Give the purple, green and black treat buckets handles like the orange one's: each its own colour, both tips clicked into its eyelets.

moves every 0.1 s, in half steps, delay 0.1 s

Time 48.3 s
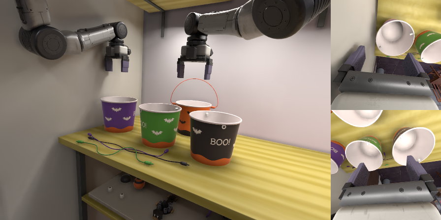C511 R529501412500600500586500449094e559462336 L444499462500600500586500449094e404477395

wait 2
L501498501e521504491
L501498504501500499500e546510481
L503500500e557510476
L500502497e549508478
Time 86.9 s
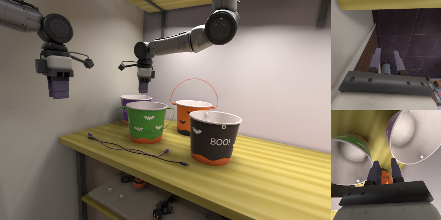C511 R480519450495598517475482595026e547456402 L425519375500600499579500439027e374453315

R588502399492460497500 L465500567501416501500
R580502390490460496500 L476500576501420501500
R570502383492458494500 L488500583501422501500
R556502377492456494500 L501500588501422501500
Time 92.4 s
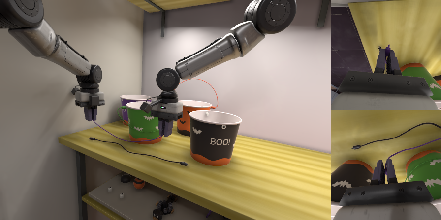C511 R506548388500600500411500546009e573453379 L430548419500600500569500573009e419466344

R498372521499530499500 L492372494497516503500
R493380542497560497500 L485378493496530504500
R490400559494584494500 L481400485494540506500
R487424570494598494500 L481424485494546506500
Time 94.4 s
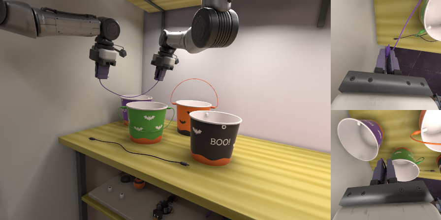C511 R495506458479597509588523458009e532465379 L439506423482597515574524437009e394464357

R518558605506554503500 L546560577504526502500
R517566587503524500500 L530568571503512500500
R510562560503506497500 L510564554
R502550537 L501552535
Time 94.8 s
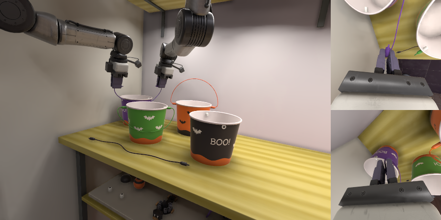C511 R497517482483596521556527422009e522462393 L450517440483596522556528422009e402463370

R498534518 L497534517
R498518510 L498518507
hold
hold
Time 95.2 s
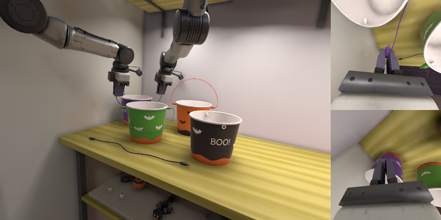C511 R497525487484596522556527422009e521460399 L450525445484596522556528422009e405462375

R500500500 L499500499
hold
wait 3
R497504503 L497504503
R494508506 L494508508
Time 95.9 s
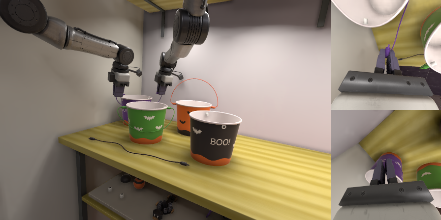C511 R497525487484596522556527422009e521460399 L450525445484596522556528422009e405462374

R488516514 L487516521
R485524519 L478524529
R482528525500498500500 L474528536500498500500
R481526524 L472528538
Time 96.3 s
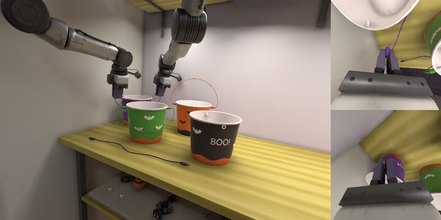C511 R495528490484596522556527422009e519458403 L447528448484596522556528422009e405461377

R481522524 L477524539
R481518521499498501500 L482518536500498497500
R483512517 L488512531
R487504510 L494504525
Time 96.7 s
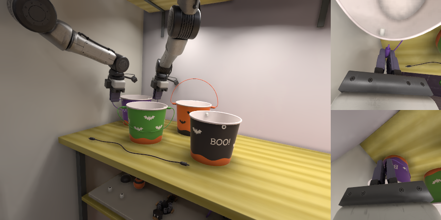C511 R491533494484596522557527423009e515453413 L442534456484596522557527423009e407459383

R491502503 L497502514
L500500506
L501500501
R500500500
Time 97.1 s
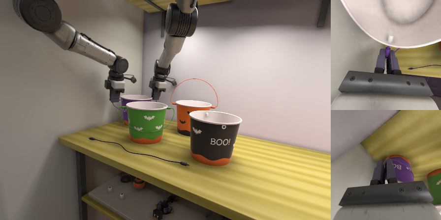C511 R489534496483596522557527423009e514450416 L441534460484596522558527423009e408458386

hold
hold
L501500501
L501500501500500503500
R497500497503500500500 L503498503
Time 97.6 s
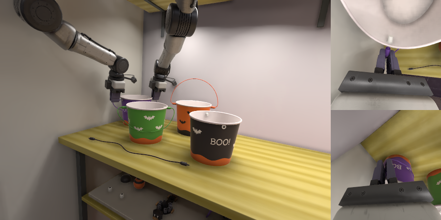C511 R489534496483596522557527423009e514450416 L442534460484596522557527423009e408458386

R494500497 L504498504
R492502494 L506500506
R490500496 L510500507
R490500493 L511500509
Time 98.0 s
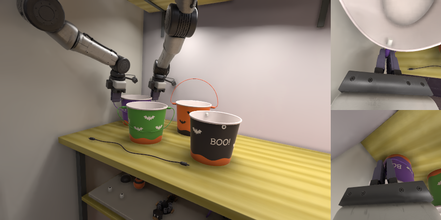C511 R488534495483596523557528423009e514451415 L442534461483596522557528423009e409457387

R487500490 L513500507
R486500488 L514500509
R486502488 L514500509
R486502488 L514500509
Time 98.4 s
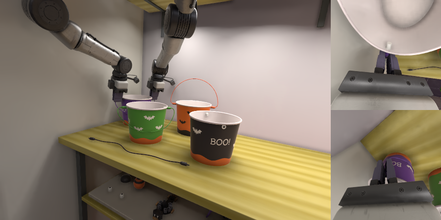C511 R487534494484596523557528423009e513452413 L444534462483596522557528423009e412457389

R483502488 L515500510501500499500
hold
hold
R489502491 L511500506
R493502496 L507500502
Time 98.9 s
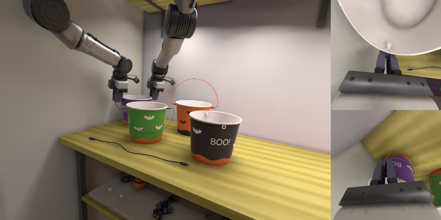C511 R487534494485596524557528423009e513452412 L444534462482596521557528423009e412456390

R497502497 L503500500
R500502500 L499500499
R503502500
R501500501
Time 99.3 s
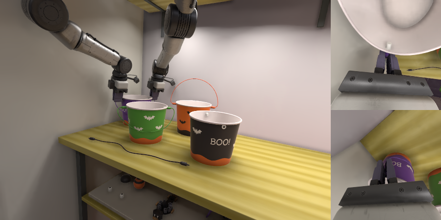C511 R487534494483596523557528423009e513452413 L444534462483596522557528423009e411457389

hold
L497500497
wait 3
R501500501500500500518 L499500499499500501518
hold
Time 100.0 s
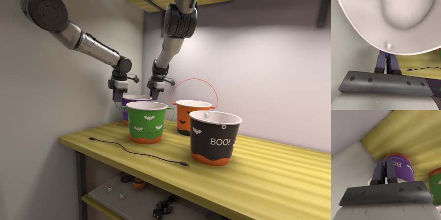C511 R487534494483596522557528423009e513452413 L444534462483596522557528423009e411457389

hold
hold
R500500500
hold
